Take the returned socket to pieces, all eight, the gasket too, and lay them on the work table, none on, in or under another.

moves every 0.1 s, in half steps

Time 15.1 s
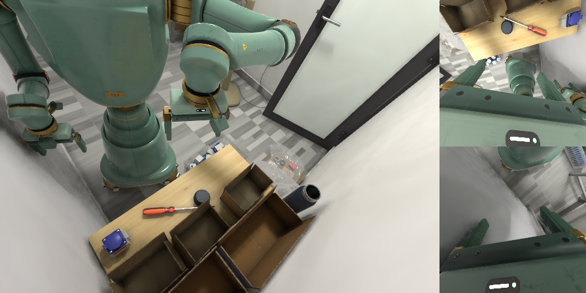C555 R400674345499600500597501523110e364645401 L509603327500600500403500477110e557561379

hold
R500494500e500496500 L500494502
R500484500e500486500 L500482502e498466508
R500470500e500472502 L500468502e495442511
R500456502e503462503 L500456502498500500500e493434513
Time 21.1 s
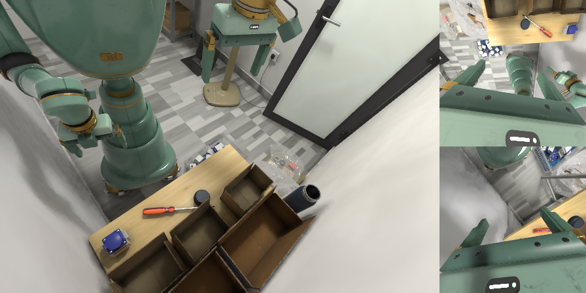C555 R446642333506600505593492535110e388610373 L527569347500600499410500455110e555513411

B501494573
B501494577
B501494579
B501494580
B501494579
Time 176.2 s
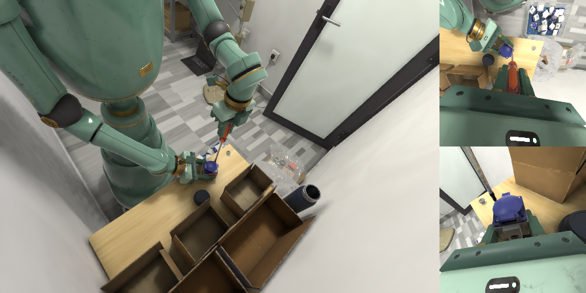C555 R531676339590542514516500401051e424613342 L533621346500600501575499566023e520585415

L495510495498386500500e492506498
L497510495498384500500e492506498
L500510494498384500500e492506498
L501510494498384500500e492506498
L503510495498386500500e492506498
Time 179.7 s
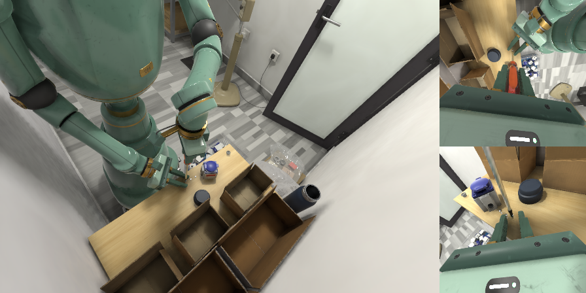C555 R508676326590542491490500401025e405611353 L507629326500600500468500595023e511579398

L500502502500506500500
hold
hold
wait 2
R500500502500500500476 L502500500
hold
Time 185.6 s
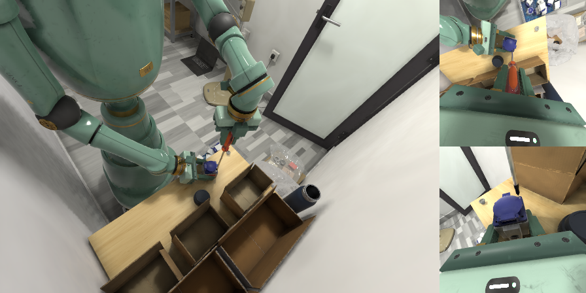C555 R531676340590542514516500401051e423613341 L535621338500600500598500519023e523576408

L500514500
L500508500
hold
hold
L496506499500450500500
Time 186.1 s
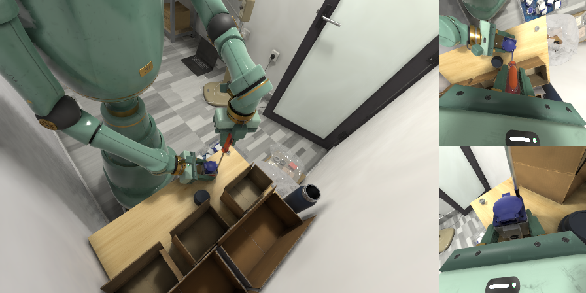C555 R531676340590542514515500401051e423613340 L535622338500600500597500523023e522577408

L495510497500402500500
L495510497500380500500
L495510495498378501500
L498510493498376501500e486512497
L498510491500378502500
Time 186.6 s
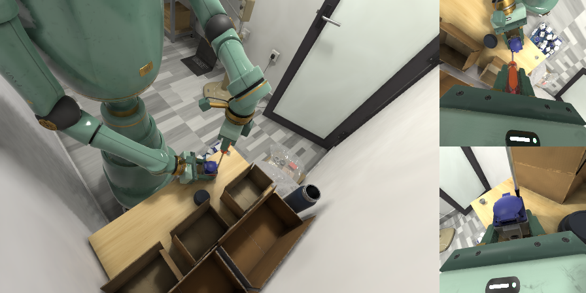C555 R531676340590542514516500401051e423613340 L534622336500600501524499597023e521577406

L500510492498378500500
L501510494498378500500
L503510495498378501500
L506510493498378500500
L505510495498378500500
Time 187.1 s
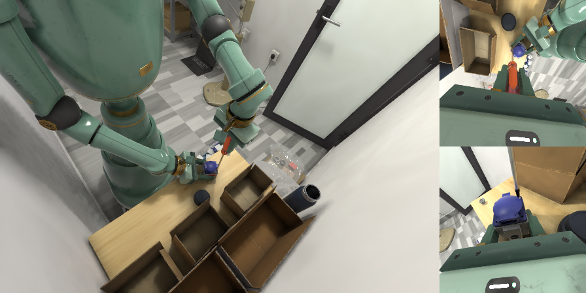C555 R531676340590542515516500401051e423613340 L534622334500600501424499565023e518577403

L507510498498378500500
L509510498498378500500
L508510500498378500500
L508510502498376500500
L507510504498378500500e485520502
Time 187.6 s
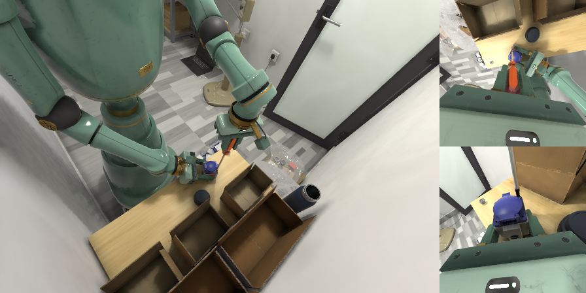C555 R531676340590542515516500401051e423613340 L536622334500600501408500460023e516577402

L507510506498378500500
L507510506498378500500e498512510
L504510507498378500500e503510513
L502510509498378500500e499514512
L500510508498376500500e501512513
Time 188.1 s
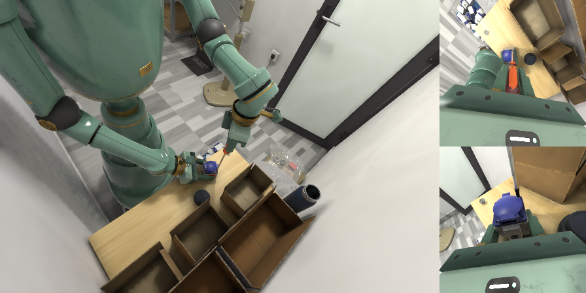C555 R531676340590542515516500401051e423613340 L537622336500600501495501400023e515579403

L500508508500386500500e499512512
L500498506498426500500e498510508
L499488504498480500500
L500488498500544500500
L501494496500594500500
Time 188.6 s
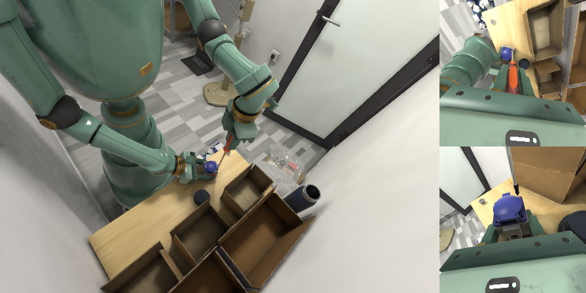C555 R531676340590542514516500401051e423612341 L537621336500600500513500401023e515580404

L500498492500614500500
L500498494498616500500
L498498493498618500500
L495498495500618500500
L495500495500618498500
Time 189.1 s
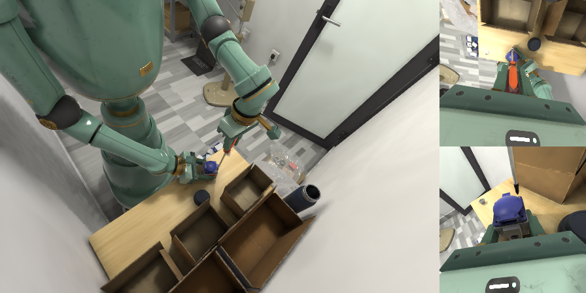C555 R531676340590542514516500401051e423612341 L537621335500600500417500444023e518577403

L493500496498618500500
L492500498500620500500
L494498500500620500500
L492498500500620500500
L493500502498618500500
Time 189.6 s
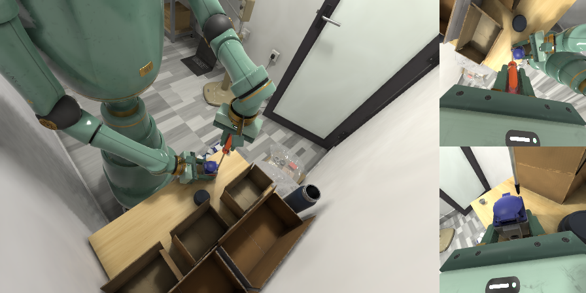C555 R531676340590542514516500401051e423612341 L535621334500600500413500549023e519576404

L493500504498620500500
L492500506500620500500
L496500507500618498500
L498500508500620500500
L498498508500618500500
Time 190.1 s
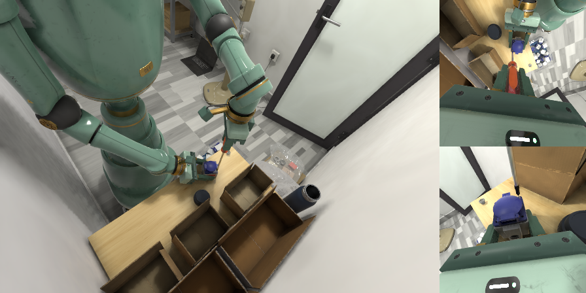C555 R531676340590542514516500401051e423612341 L534621336500600501506499600023e521576406

L500498508498620500500
L502500507498620500500
L504500507500618500500
L505498505500618500500
L505498503500610500500
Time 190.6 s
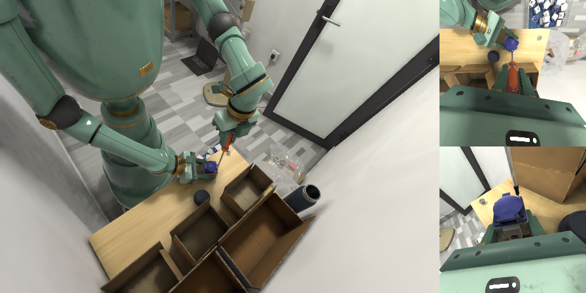C555 R531676340590542514516500401051e423612341 L535621338500600500592500539023e523576408

L503500503500570500500
L502504500
L500510500
L500514500
L500510502
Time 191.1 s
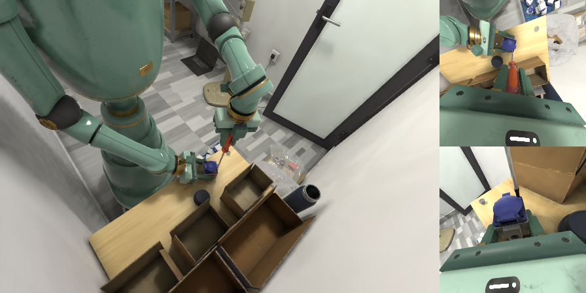C555 R531676340590542514516500401051e423612341 L535622338500600500598500519023e523576408

L500510502500500500500
hold
R500500500500500500500
hold
hold
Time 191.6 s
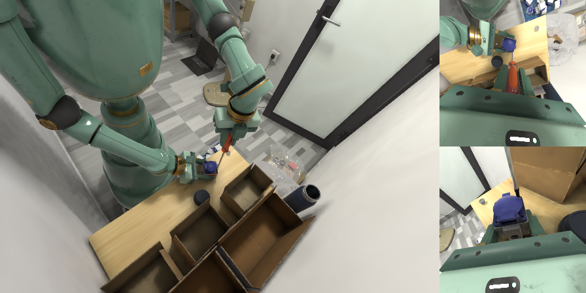C555 R531676339590542514516500401051e423612340 L535622338500600500598500519023e523576408

L496510499500450500500
L494510499500400500500e488512497
L495510497500380500500e487514495
L495510495500378502500
L498510493500376502500
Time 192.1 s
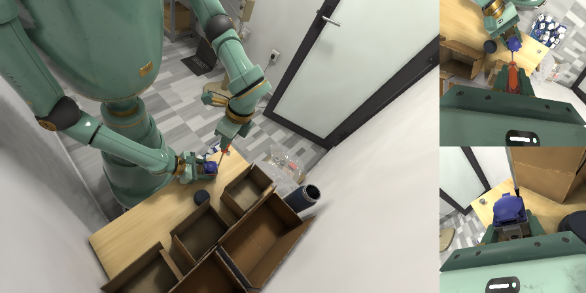C555 R531676340590542514516500401051e423613340 L534622337500600501546499589023e521577407

L498510493500376500500
L500510494500378500500
L502510492498376500500
L504510493498376500500
L505510495498378500500e485510494
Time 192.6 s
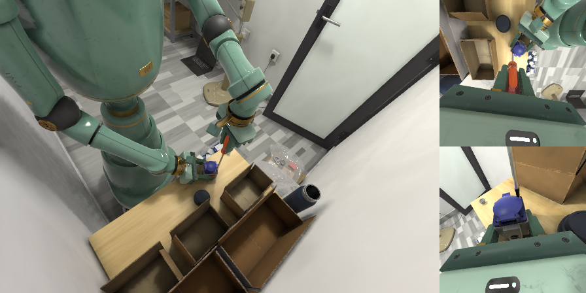C555 R531676340589542515516500401051e423613340 L534622335500600501440499580023e519577404

L507510496498378500500
L507510498498378500500
L509510498498378500500
L508510500498378500500
L508510502498376500500
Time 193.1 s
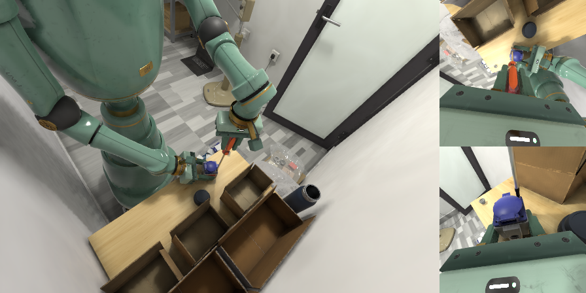C555 R531676340589542515516500401051e423612340 L536622334500600501402500482023e516578402

L507510504498378500500
L507510506498378500500e496512507
L507510506498376500500e503510511
L504510507500376500500e498512510
L502510509500376498500e500514510
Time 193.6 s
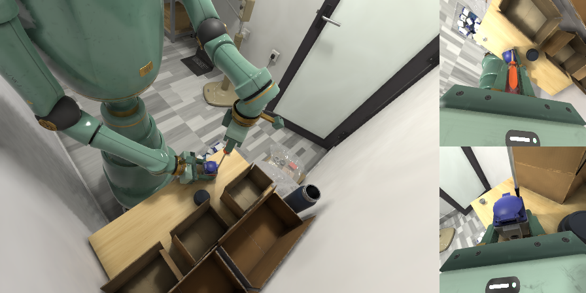C555 R531676340589542515516500401051e423613340 L537622336499600501473500404023e515579402

L500510508500378498500e501512513
L500508508500386500500e497514512
L500498506498428500500e494510507
L500488502498480500500
L500488498500542500500
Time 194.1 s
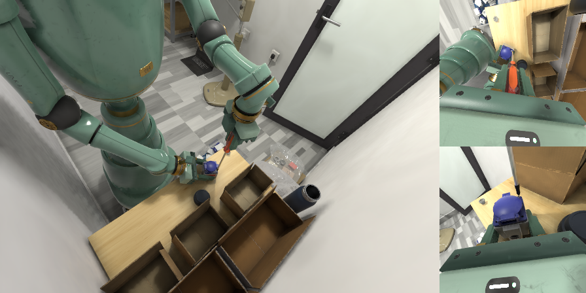C555 R531676339590542514516500401051e423613340 L537621337500600500531500405023e515581404

L501494496500592498500
L500498494498614500500
L500498492500618500500
L498500493500618500500
L494498492498620500500
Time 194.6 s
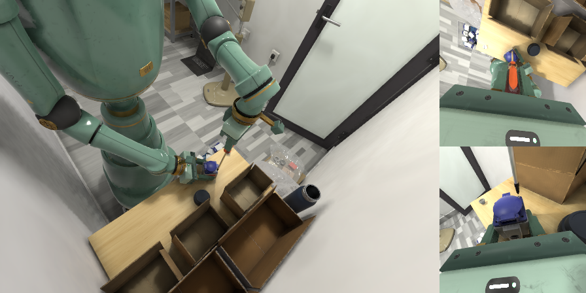C555 R531676339590542514516500401051e423612341 L537621335500600500432500427023e517577403

L493500496500620500500
L493500496500620500500
L492498498500618500500
L494498500498618500500
L493500502498620500500
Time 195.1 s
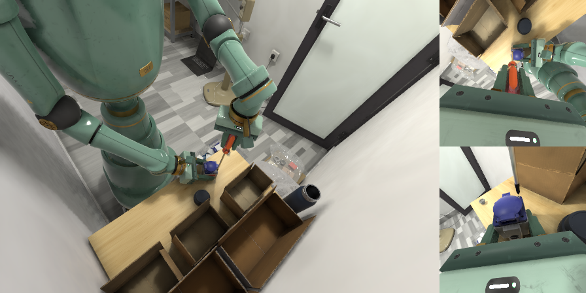C555 R531676339590542514516500401051e423612341 L535621334500600500404500529023e519576404

L493500504500620500500
L493498504500618498500
L493498504498618500500
L494500507498620500500
L498500508500618500500
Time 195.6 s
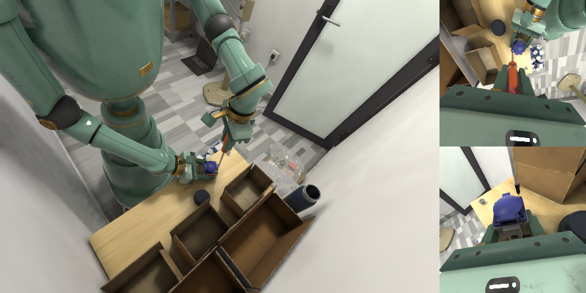C555 R531676339590542514516500401051e423612341 L534621336500600500484500599023e521576406

L500500508500620500500
L500500508500620500500
L502500507498618500500
L504498507498620500500
L505498505500620500500
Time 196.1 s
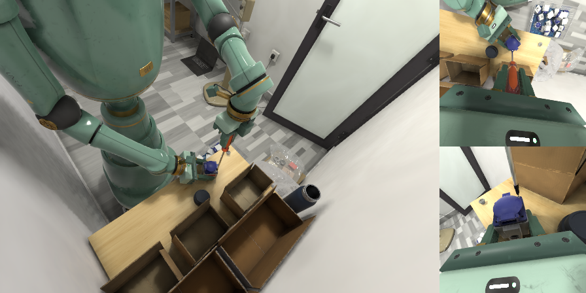C555 R531676339590542514515500401051e423612341 L534621338500600500582500557023e522576408

L505500503500610500500
L504500501498568500500
L501502502498524500500
L500510502
L500516500
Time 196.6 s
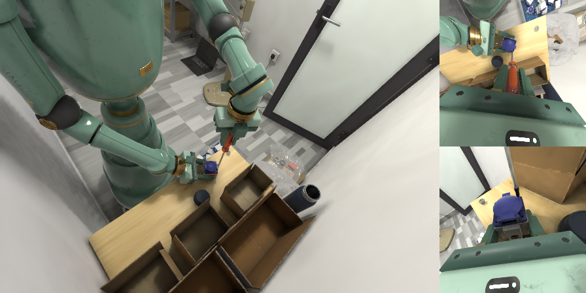C555 R531676339590542514515500401051e423612341 L535622338500600500598500519023e523577409

hold
hold
L496510499500450500500
L494510499500400500500e488512497
L493510496500380500500e487514495
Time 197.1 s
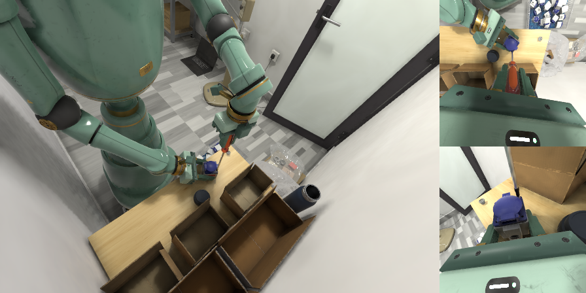C555 R531676339590542514516500401051e424612340 L534622337500600500580500560023e522577408

L495510495500378500500e489510495
L498510493500378500500e489506493
L498510493500376500500
L500510492500376500500
L502510492498378500500
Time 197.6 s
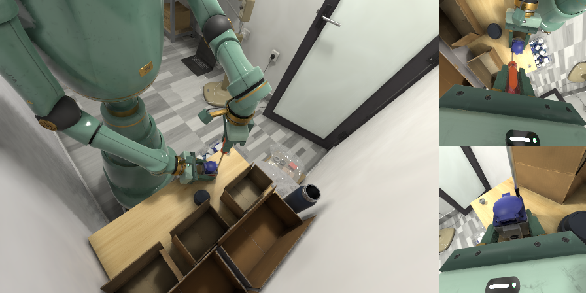C555 R531676339589542515516500401051e423613340 L534622335500600501481499598023e519577405

L503510495498378500500
L505510495498378500500
L507510496498378500500
L507510496500378500500
L509510498498376500500
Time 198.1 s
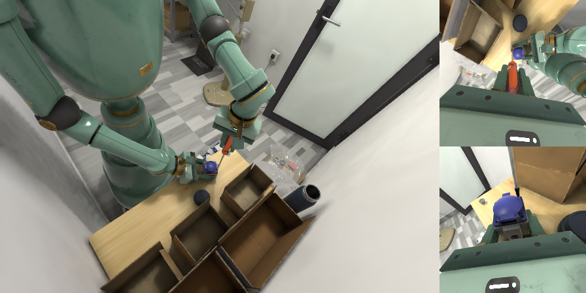C555 R531676339589542515516500401051e423613340 L535622334500600501404499527023e517577403

L508510500498376500500
L510510502498376500500e485516500
L507510504498378500500
L507510506499378498500e496512507
L507510506499378498500e503510511
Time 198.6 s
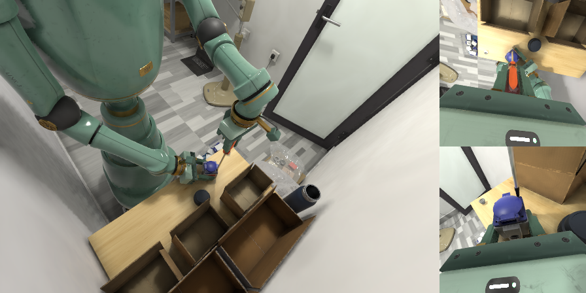C555 R531676339589542515516500401051e423612340 L537622335500600501434500425023e515578402

L506510508498376500500
L504510509500378500500e501512513
L500510508500378498500e501512513
L498508508500386498500e493516511
L499498506498428500500e492512506
